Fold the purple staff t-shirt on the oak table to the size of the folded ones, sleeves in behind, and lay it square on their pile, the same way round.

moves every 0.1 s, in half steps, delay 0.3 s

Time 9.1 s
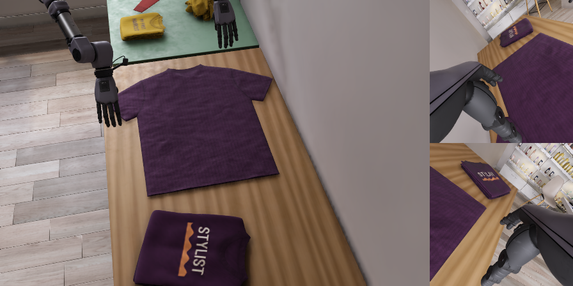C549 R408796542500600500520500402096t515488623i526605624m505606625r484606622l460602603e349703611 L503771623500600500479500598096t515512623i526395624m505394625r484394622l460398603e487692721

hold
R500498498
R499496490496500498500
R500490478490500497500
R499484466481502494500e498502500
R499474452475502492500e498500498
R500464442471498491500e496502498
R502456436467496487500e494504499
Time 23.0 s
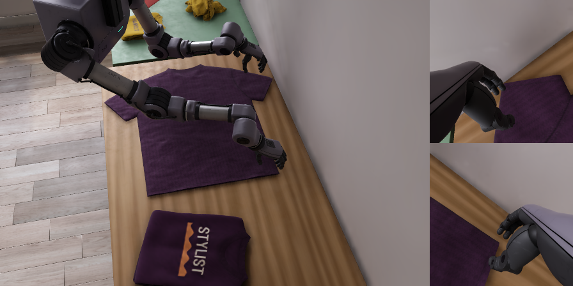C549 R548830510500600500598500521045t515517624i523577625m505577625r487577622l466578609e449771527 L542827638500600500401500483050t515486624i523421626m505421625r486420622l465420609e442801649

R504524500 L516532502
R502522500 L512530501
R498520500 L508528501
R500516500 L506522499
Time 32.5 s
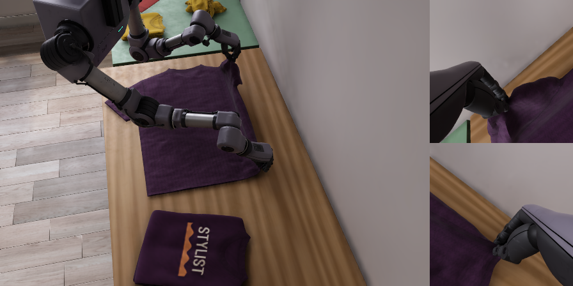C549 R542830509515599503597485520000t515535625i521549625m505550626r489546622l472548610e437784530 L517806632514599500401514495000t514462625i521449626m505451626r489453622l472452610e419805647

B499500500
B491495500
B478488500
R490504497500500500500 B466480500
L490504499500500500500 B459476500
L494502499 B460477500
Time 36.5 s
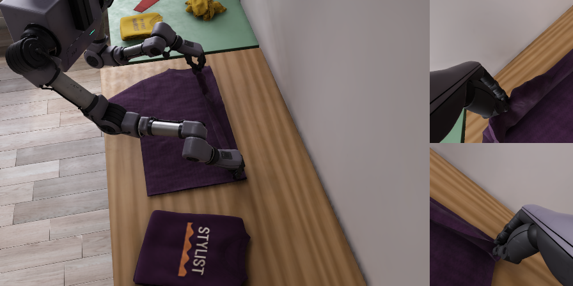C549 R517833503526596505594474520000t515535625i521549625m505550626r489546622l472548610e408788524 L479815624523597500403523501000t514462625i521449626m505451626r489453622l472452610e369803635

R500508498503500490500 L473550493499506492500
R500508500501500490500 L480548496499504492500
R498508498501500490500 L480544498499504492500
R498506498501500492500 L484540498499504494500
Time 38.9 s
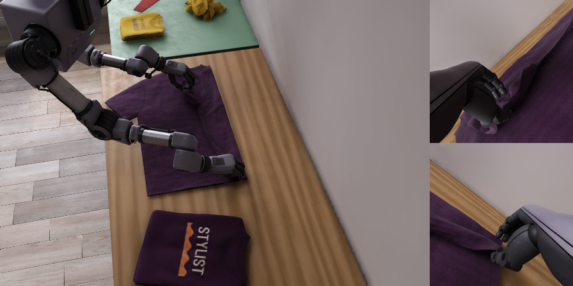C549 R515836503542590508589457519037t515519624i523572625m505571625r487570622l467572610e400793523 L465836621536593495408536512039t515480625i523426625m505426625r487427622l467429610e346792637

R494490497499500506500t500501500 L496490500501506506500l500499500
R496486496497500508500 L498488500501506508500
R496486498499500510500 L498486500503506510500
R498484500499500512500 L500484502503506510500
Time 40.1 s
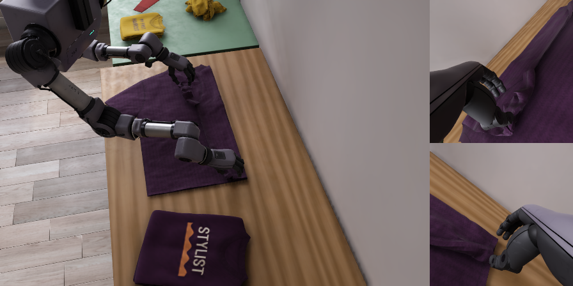C549 R512829501523597505595477519040t515519624i523574626m505575625r487575622l466575609e406790524 L465828621518598496404519522040t515481624i523425625m505426625r487426621l466425609e355797642

R510478499496502519500 L520480500501500514500
R510480499498502516500 L522480500503500514500
R510480497498502516500 L520482500503500514500
R508484495497500512500 L514486499503498510500
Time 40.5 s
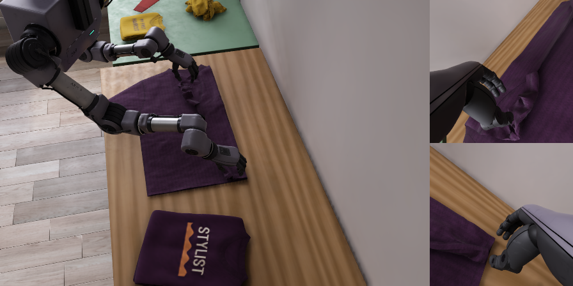C549 R513823500508600502598492518040t515519624i523574626m505575625r487575622l466575609e412784524 L468823621507600498403507522040t515481624i523425625m505426625r487426621l466425609e366801642

hold
R498500500 L500500500500500502500
hold
hold
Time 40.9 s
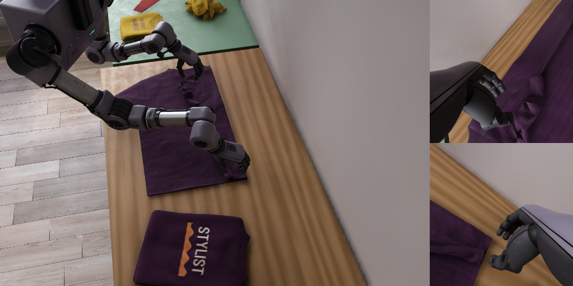C549 R515820500500600500598500517040t515519624i523574626m505575625r487575622l466575609e417780523 L472820621500600500402500521040t515481624i523425625m505426625r487426621l466425609e375803641

hold
hold
B499499500
B494496501
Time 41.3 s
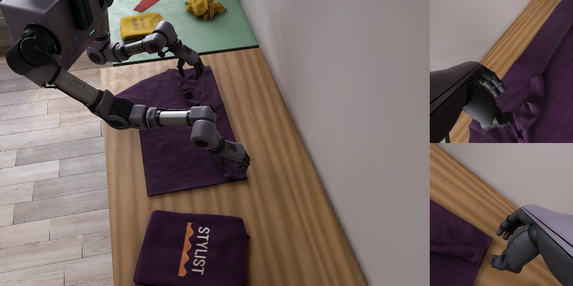C549 R514820500500600500598500517040t515519624i523574626m505575625r487575622l466575609e417780523 L471820621500600500402500521040t515481624i523425625m505426625r487426621l466425609e375803642

B484491502
B473485503
B464479504
B457475505
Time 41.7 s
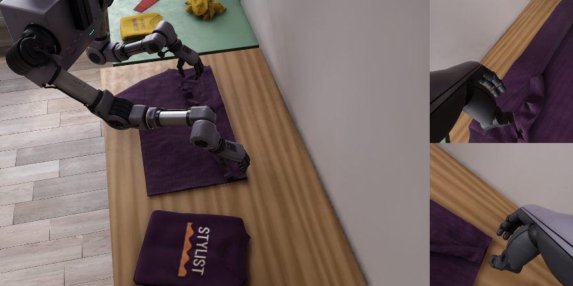C549 R513820500500600500598500518040t515519624i523574626m505575625r487575622l466575609e414780523 L470820621500600500402500521040t515481624i523425625m505426625r487426621l466425609e372803641

B451471505
B446469506
B445468506
B443467506
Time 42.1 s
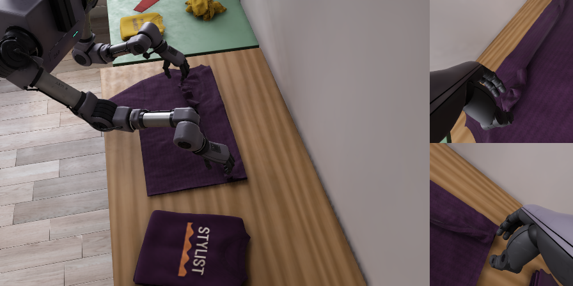C549 R495820498500600500598500519040t515519624i523574626m505575625r487575622l466575609e394780519 L451820618500600500402500520040t515481624i523425625m505426625r487426621l466425609e350803637

B446468506
B449470506
B453472506
B461477505
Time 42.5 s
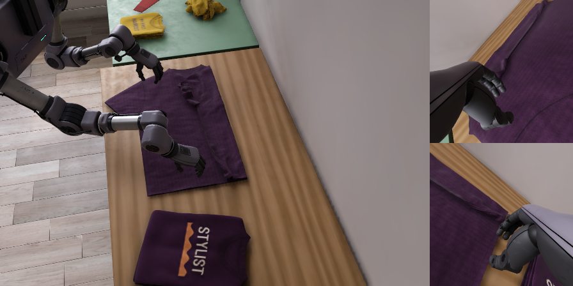C549 R468820494500600500598500521040t515519624i523574626m505575625r487575622l466575609e368780514 L421821614500600500402500518040t515481624i523425625m505426625r487426621l466425609e322803631

B468482504
B478487502
B488493501
hold
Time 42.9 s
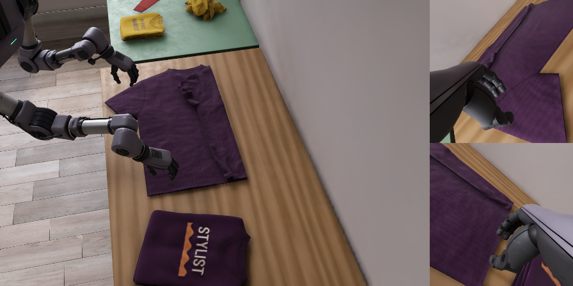C549 R448821492500600500598500522040t515519624i523574626m505575625r487575622l466575609e348780510 L399821611500600500401500516040t515481624i523425625m505426625r487426621l466425609e300803626

hold
hold
hold
hold
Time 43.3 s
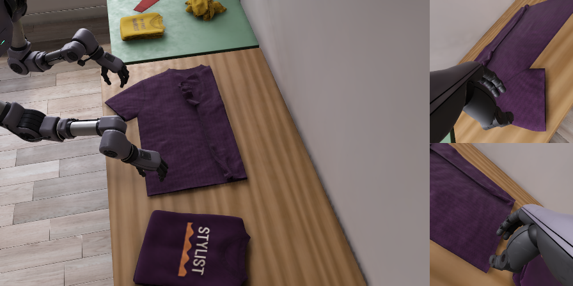C549 R443820491500600500597500522040t515519624i523574626m505575625r487575622l466575609e345780510 L394821610500600500401500516040t515481624i523425625m505426625r487426621l466425609e297803625

hold
hold
R500506498t500503500i500496500m500497500r500497500l501496500 L498506498t500497500i500503500m500503500r500503500l501503500
R498512496i500497500m500499500r500496500 L493510495i500502500m500501500r500504500l501504500
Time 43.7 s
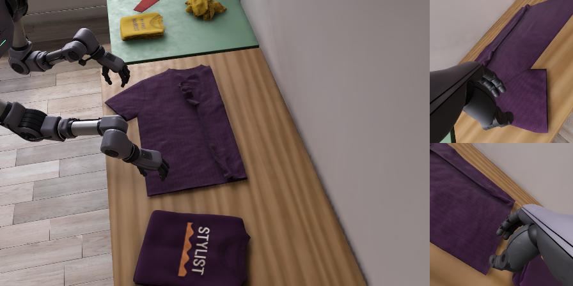C549 R444820491500600500597500522040t515519624i523574626m505575625r487575622l466575609e345780510 L394820610500600500401500516040t515481624i523425625m505426625r487426621l466425609e297803626

R497518494t501512498i499493498m500496499 L489516491t501487498i499507499m500503500
R497524494500502500500t500501500i500499500m500498500 L489522489t500498500i500502500r500501500
R497528492t500504500i500497500m500498500 L487528487500502500500t500494499i500504500m500502500
R497532492t500510498i500494499m500497499 L485530487t499504501i500499500
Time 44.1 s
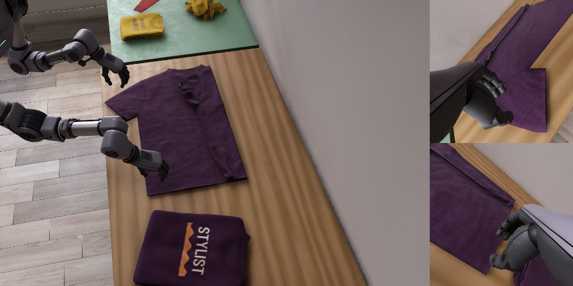C549 R443822491500600500597500522035t515522624i523571626m505573625r487572622l467571609e345780509 L393822609500600500401500516036t515478624i523428625m505427625r487429621l467428609e295803623

R497534492500502500500t500498501i500501500m500499500 L487532487i500499500
R497536494 L487534489
R498536496m500501501 L489536491500502500500
R498534496 L491534493
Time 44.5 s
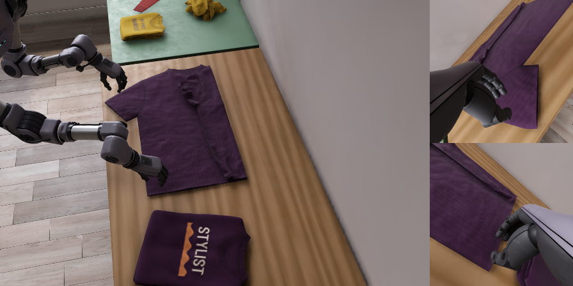C549 R443828489500600500598500521022t515531623i522565625m505570625r487571622l467571609e344781508 L390828607500600500401500517029t515474624i522431625m505429625r487429621l467429609e289802617

R500528496t500499500 L493530495
R500524496 L495528494
R500520498 L498522496
R500514500 L498514498
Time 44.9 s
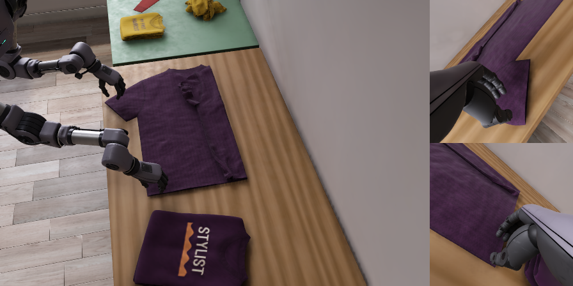C549 R442836488500600501598500521032t515524625i523570625m505570625r487571622l467571609e344781507 L388835605500600500402500518032t515476625i523430625m505429625r487429621l467429609e285801615

R500506500
R500502500
L500500500
hold
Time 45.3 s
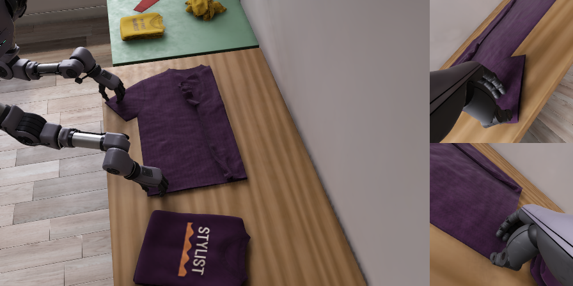C549 R442840488500600501598500521032t515523625i523570625m505570625r487571622l467571609e344781506 L388840604500600500402500518032t515476625i523430625m505429625r487429621l467429609e284800614

L500502500
R500502500 L500504500
R500504500 L500504500
R500506500 L500506500
R500506500 L500506500
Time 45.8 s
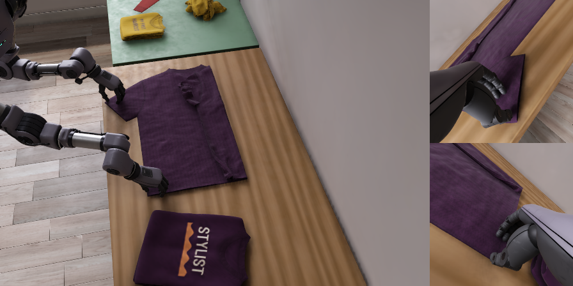C549 R442840488500600501598500521032t515523625i523570625m505570625r487571622l467571609e344781506 L388840604500600500402500518032t515476625i523430625m505429625r487429621l467429609e284800614

R500506500 L500506500
R500508500
L498506500
Lm500500501
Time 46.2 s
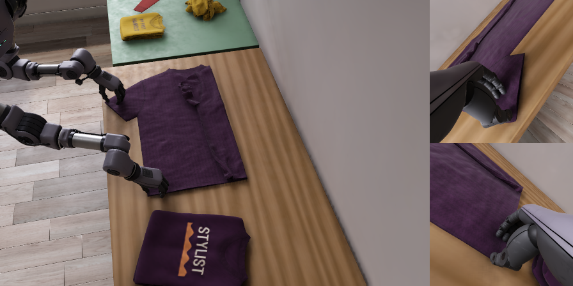C549 R442841488500600500598500521031t515523625i523570625m505570625r487571622l467571609e344781506 L388841604500600500402500518032t515477625i523430625m505430625r487429621l467429609e284800615

Rm500502501
Ri500502501
Rm500503501
Ri500503501
Rm500503501 Li500499501
Rt500503500i500499500m500499501r500498500l500498500 Lt500497499i500501500m500502500r500501500l500502500
R500508502t500506500i500495500m500496501r500495500l501495500 L500506500t500494500i500504500m500505500r500504500l501505500
R502506502m500496500 L504506500t500495500i500505500
R502506502t500506500i500495500m500495500r500495500l501496500 L504504500t500496500m500505500r500504500l501505500
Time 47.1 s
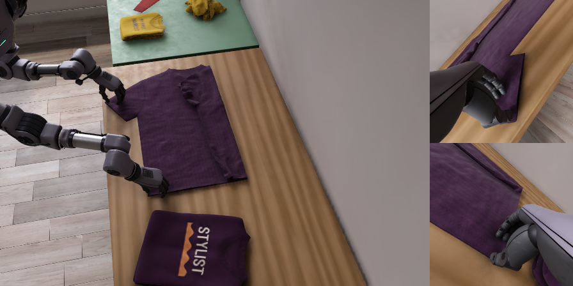C549 R443841488501600501598499521031t515524625i522569625m505570625r487571622l467571609e344781506 L388841604500600500402500518031t515476624i522431625m505431625r487429621l467429609e284800614

R500508502t500505500i500495500m500495500r500495500l501496500 L502506500t500495500i500504500m500505500r500504500l501505500
R502508502t500505500i500495500r500495500l501496500 L504506500i500505500m500505500r500504500
R502508502t500505500i500495500m500496501r500495500l501496500 L504506500t500496500i500505500m500505500r500504500l501504500
R500508500t500506500i500495500m500496501r500495500l501496500 L504506500t500495500i500505500m500505500r500504500l501504500
